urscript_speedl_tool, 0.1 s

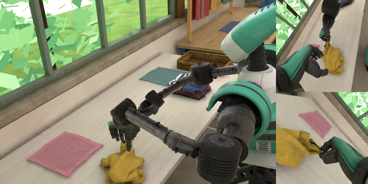R -78 786 1127, -1 100 1, -94 -2 35, 0, tips 15 46 121, 21 58 125, 4 55 124, -13 52 122, -27 54 109. L -85 665 923, 0 100 0, 24 0 -97, 50, tips 15 -14 124, 21 -80 125, 4 -80 125, -13 -80 122, -27 -82 110. Base. Camera 880, -3 45 89, 100 7 0

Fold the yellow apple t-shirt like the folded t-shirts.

speedl(in_tool([-0.045, 0.004, -0.126, -0.07, 0.00, -0.03]), a=5) # right
rq_move(255) # right
set_thumb([0.000, 0.000, 0.000]) # right
set_index([0.000, 0.000, 0.000]) # right
set_middle([0.000, 0.000, 0.000]) # right
set_ring([0.000, 0.000, 0.000]) # right
set_little([0.000, 0.000, 0.000]) # right
speedl(in_tool([0.000, 0.000, 0.000, 0.00, 0.00, 0.00]), a=5) # left
rq_move(121) # left
set_thumb([0.000, 0.000, 0.000]) # left
set_index([0.000, 0.000, 0.000]) # left
set_middle([0.000, 0.000, 0.000]) # left
set_ring([0.000, 0.000, 0.000]) # left
set_little([0.000, 0.000, 0.000]) # left
set_base([0.000, 0.000, 0.00])
